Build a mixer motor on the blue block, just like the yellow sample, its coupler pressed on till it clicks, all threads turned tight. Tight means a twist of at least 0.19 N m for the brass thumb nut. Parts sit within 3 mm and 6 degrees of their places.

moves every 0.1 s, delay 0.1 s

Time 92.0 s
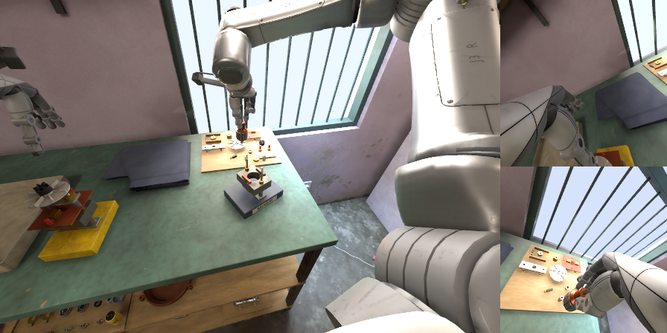C541 R493572385500600504522497597014t516536634i526565635m507567636r489547560e568496342 L388555341500600500546500411104t509510633i525388635m506387635r489387631e357545251 E473541

R515479450t500518494e517487486
R515484452t500518494e514490487
R513491456t500518494e510492490
R510503465t500518494e504497496
R507514476t500518494e498501502
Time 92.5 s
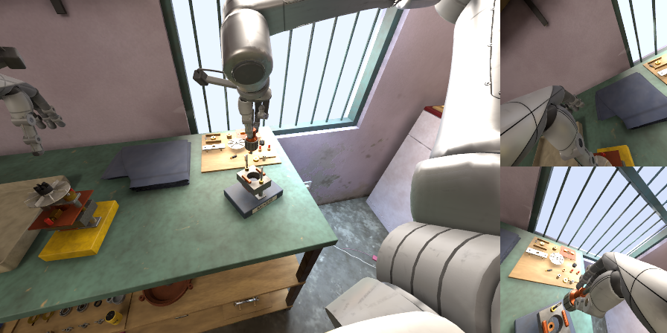C541 R501566360500600503522497598014t516536634i526565635m507567636r489547560e578490334 L388555342500600500546500411104t509510633i525388635m506387635r489387631e356545251 E473541

R504523487t500518494e493505507
R502526494t500517494e490507509
R501527498t500517494e488508510
R501526498t499517494
R500520498t499517495
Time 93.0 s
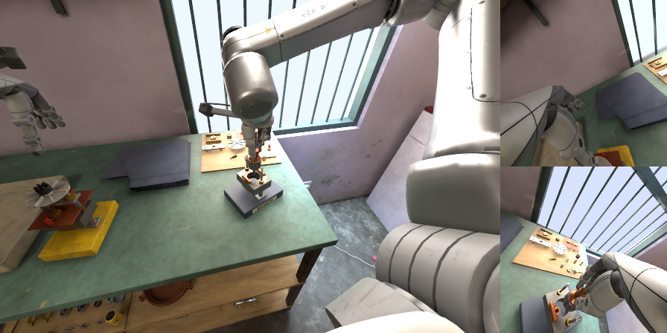C541 R502580356501600502522497597014t516536634i526565635m507567636r489547560e574493338 L388555341500600500546500411104t509510633i525388635m506387635r489387631e357545251 E473541

R500513498t499517495
R501506499t499517495
R501501499t499518494
Rt499518494
Rt499518494
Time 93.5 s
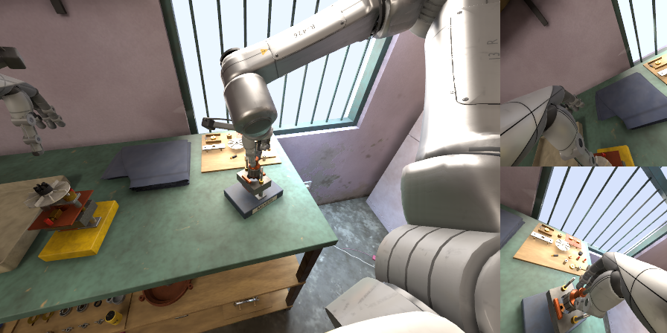C541 R502584356501600502522498598014t516536635i526565635m507567636r489547560e572495340 L388555341500600500546500411104t509510633i525388635m506387635r489387631e357545251 E473541

Rt499518494
Rt499518494
Rt499518494
Rt499518494
Rt499518494
R500499499t499518494
R500500500499500500500t499518494
R500502500t499518494
R501503499t498518494
R501504498t498518494
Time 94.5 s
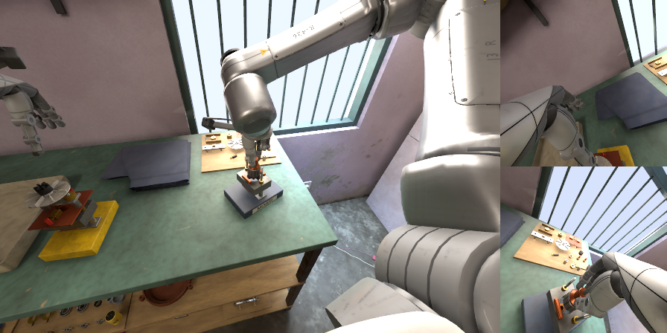C541 R502585357501600501522499598014t516536635i526565635m507567636r489547560e572495340 L388555341500600500546500411104t509510633i525388635m506387635r489387631e357545251 E473541

R500504499t498518494
R500503499t498518494
R500502499t498518494
R501502498t498518494
R501502499t498518494
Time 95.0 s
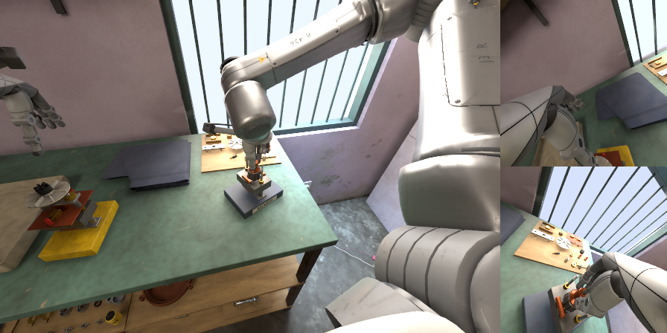C541 R502588357501600501522499598014t516536635i526565635m507567636r489547560e571496341 L388555341500600500546500411104t509510633i525388635m506387635r489387631e357545251 E473541

R500502499t498518494
R500501499t498518494
R500500499t498518494
Rt498518494
Rt498518494
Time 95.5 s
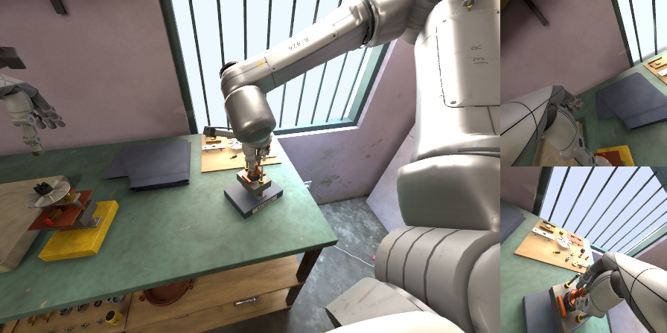C541 R502590357501600501522499598014t516536635i526565635m507567636r489547560e570497342 L388555341500600500546500411104t509510633i525388635m506387635r489387631e357545251 E473541

Rt498518494
Rt498518494
R501501499t497518494
R501504499t497518494
R501507499500500501500t497518494
R500508498t497518494
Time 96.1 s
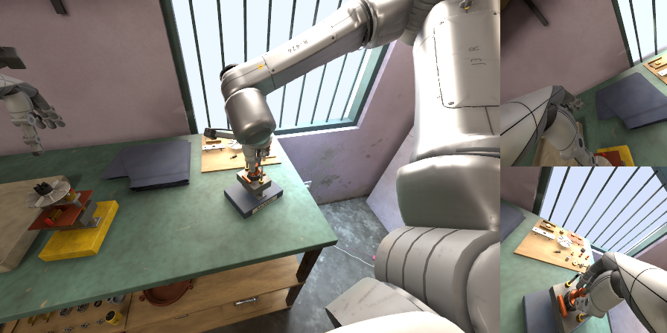C541 R502591357501600501522499598014t516536635i526565635m507567636r489547560e570498343 L388555341500600500546500411104t509510633i525388635m506387635r489387631e357545251 E473541

R500507498t497518494
R500505499t497518494
R501502499t497518494
Rt497518494
Rt497517494
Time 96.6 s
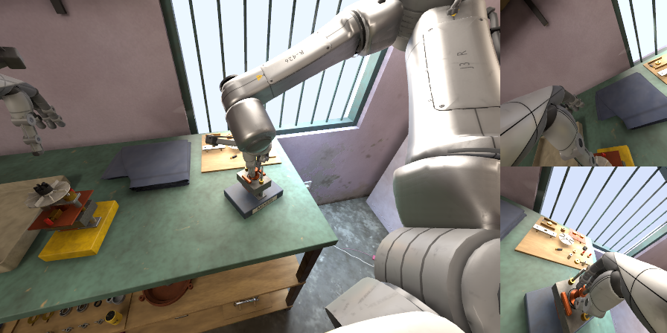C541 R502595357500600501522499598014t516536635i526565635m507567636r489547560e569499344 L388555341500600500546500411104t509510633i525388635m506387635r489387631e357545251 E473541

Rt497517494
Rt497517494
Rt497517494
R500500499t497513496i499495499m500492497
Rt499504499i500498500m500497499
R500499499t500499500i500501500m500501500
hold
